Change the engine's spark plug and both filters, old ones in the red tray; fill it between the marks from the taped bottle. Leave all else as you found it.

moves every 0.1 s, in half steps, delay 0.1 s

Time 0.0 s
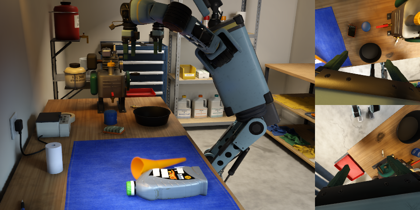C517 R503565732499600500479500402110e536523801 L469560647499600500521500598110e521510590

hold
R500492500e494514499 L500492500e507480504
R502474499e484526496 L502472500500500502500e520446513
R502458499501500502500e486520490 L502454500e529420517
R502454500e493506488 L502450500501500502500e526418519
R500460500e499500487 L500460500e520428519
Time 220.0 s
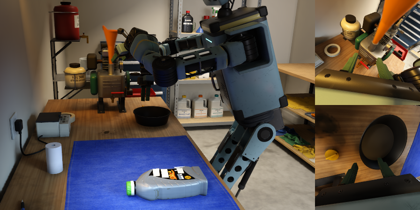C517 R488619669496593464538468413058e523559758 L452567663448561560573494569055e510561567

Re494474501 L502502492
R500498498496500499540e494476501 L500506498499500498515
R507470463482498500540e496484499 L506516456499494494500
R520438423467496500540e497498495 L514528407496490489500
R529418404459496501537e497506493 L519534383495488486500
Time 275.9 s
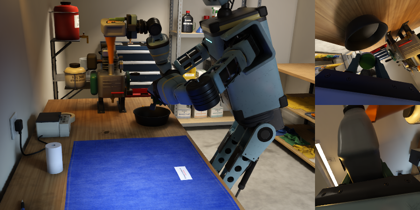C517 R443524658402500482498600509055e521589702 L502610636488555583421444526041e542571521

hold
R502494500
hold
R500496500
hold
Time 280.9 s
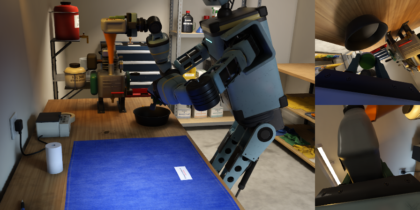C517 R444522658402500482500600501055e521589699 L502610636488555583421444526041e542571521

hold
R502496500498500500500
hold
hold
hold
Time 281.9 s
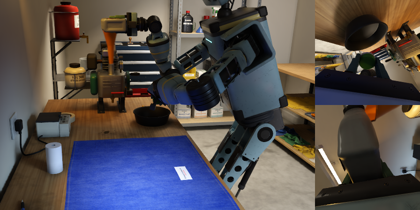C517 R444521658402500482500600499055e520588699 L502610636488555583421444526041e542571521

hold
R500496500498500501500
hold
hold
hold
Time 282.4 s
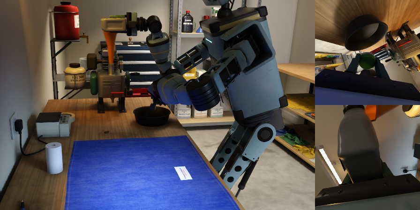C517 R444521658402500482500600498055e520588698 L502610636488555583421444526041e542571521

hold
hold
hold
hold
R502498500498500500500
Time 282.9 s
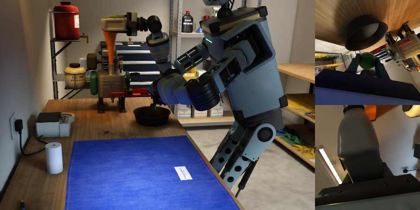C517 R444521658402500482500600498055e521588698 L502610636488555583421444526041e542571521

hold
hold
hold
hold
hold
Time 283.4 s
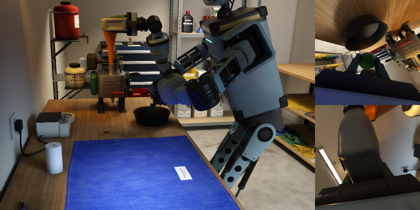C517 R444521659402500482500600497055e521589698 L502610636488555583421444526041e542571521

hold
R500496500
hold
hold
hold
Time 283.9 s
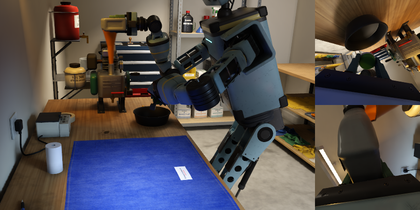C517 R444520659402500482500600497055e520588698 L502610636488555583421444526041e542571521

hold
hold
hold
hold
R502498500498500500500
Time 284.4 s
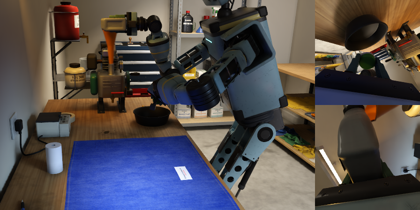C517 R444520659402500482500600497055e520588698 L502610636488555583421444526041e542571521

hold
hold
R500496500
hold
hold
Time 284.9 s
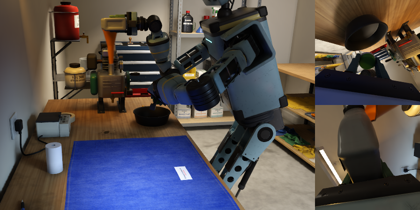C517 R444520659402500482501600496055e520588698 L502610636488555583421444526041e542571521

hold
hold
hold
hold
hold
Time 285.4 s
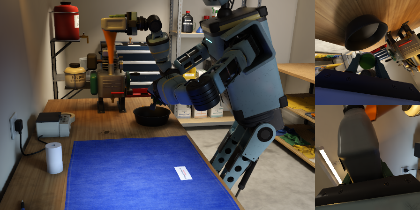C517 R444520659402500482501600496055e520588698 L502610636488555583421444526041e542571521

hold
R502498500498500501500
hold
hold
R500498500
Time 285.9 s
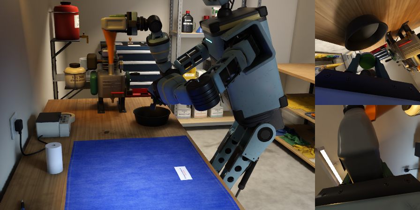C517 R444520659402499482500600495055e521588698 L502610636488555583421444526041e542571521

hold
hold
hold
hold
hold
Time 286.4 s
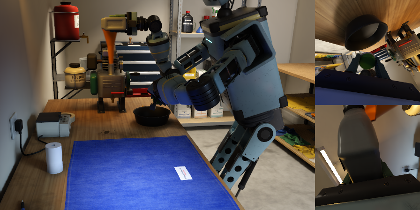C517 R444520659402499482500600495055e521588698 L502610636488555583421444526041e542571521

R500510500514500501500
R500520500528500505500
R500526502532500505500
R502526500532498505500e505510530
R502524500532498505500
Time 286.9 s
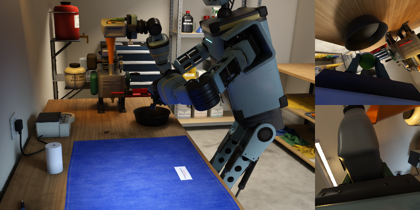C517 R444525659402500482498599514055e521589703 L502610636488555583421444526041e542571521

R500522500527500506500
R500514502518500504500
hold
hold
hold
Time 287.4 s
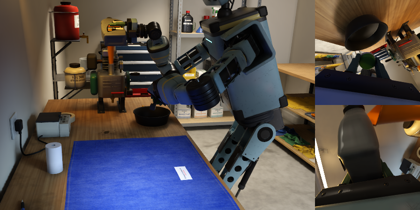C517 R444529659402500482494595532055e521591709 L502610636488555583421444526041e542571521

hold
hold
hold
hold
hold
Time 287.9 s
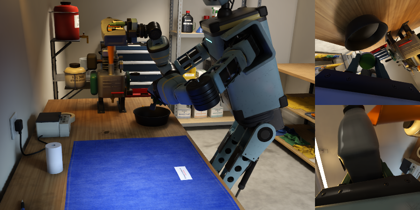C517 R444529659402500482494595531055e521591709 L502610636488555583421444526041e542571521

hold
hold
hold
hold
hold
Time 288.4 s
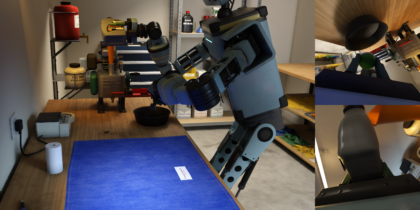C517 R444529659402500482494595531055e521591709 L502610636488555583421444526041e542571521

hold
hold
hold
hold
hold
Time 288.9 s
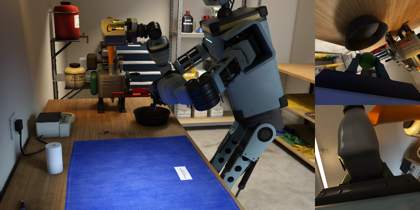C517 R444529659402500482494595531055e521591709 L502610636488555583421444526041e542571521

hold
hold
hold
hold
hold
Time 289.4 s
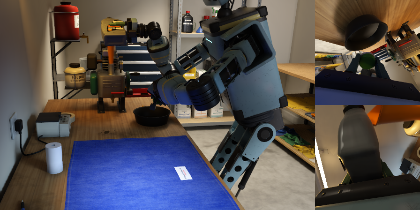C517 R444529659402500482494595531055e521591709 L502610636488555583421444526041e542571521

hold
hold
hold
hold
hold
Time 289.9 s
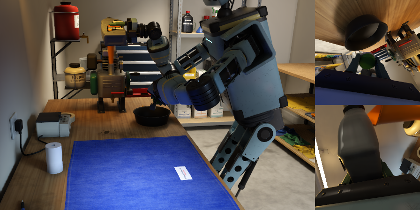C517 R444529659402500482494595531055e521591709 L502610636488555583421444526041e542571521

hold
hold
hold
hold
hold
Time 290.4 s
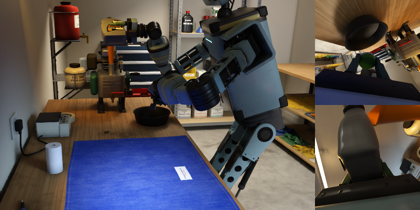C517 R444529659402500482494595531055e521591709 L502610636488555583421444526041e542571521

hold
hold
hold
hold
hold
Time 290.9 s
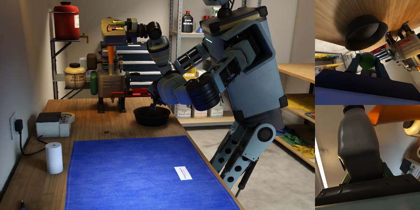C517 R444529659402500482494595531055e521591709 L502610636488555583421444526041e542571521

hold
hold
hold
hold
hold
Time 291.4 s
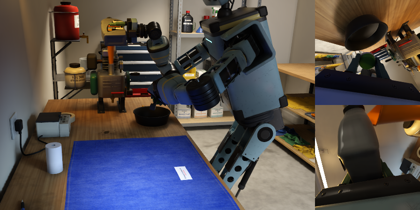C517 R444529659402500482494595531055e521591709 L502610636488555583421444526041e542571521

hold
hold
hold
hold
hold
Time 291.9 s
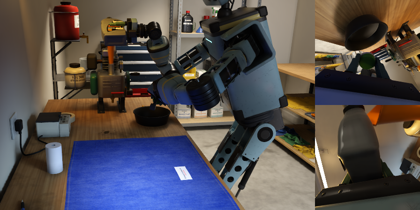C517 R444529659402500482494595531055e521591709 L502610636488555583421444526041e542571521

hold
hold
hold
hold
hold
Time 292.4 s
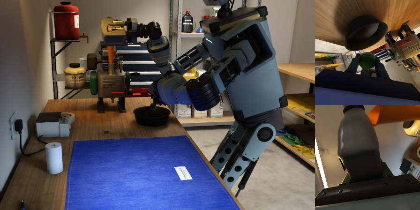C517 R444529659402500482494595531055e521591709 L502610636488555583421444526041e542571521

hold
hold
R499508506514500503500
R500518510530500505500
R499524512534500506500
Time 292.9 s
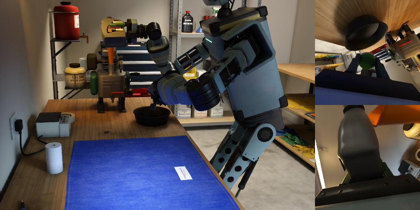C517 R444530659402500482493592539055e521591710 L502610636488555583421444526041e542571521

R501524506533500508500
R506532485535500506500
R511538463535500506500 L499498496
R514544448535498506500 L492490480496496499500
R516546442534498506500 L485478459491492496500
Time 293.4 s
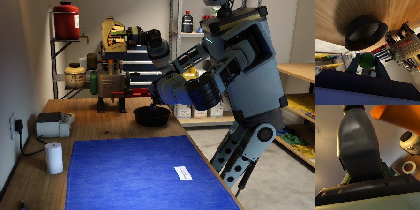C517 R445539655402500482488573567055e522590718 L502610635488555583421445526041e542571521

R515546444533498508500 L476464437486488490500e515452471
R516548448533496508500 L466454418482482488500e520442466
R514550456533494508500 L463450411480480487500e522442466
R511552463533494508500 L465450412480482487500
R509552469533492508500 L463448415480482487500
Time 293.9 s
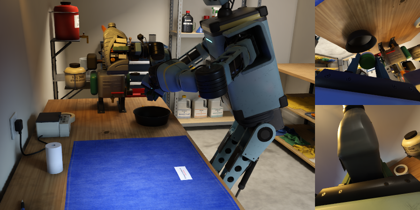C517 R449553641402499479481546587055e523592716 L494599615483568571413456521041e547558513

R508552473533490508500 L461446421481480485500
R507554477533488508500 L455442438479478485500
R507554479533488508500 L448436459475476484500
R507558479529490507500 L440430486473476483500
R507560477525492508500 L433422507472474481500e414448558
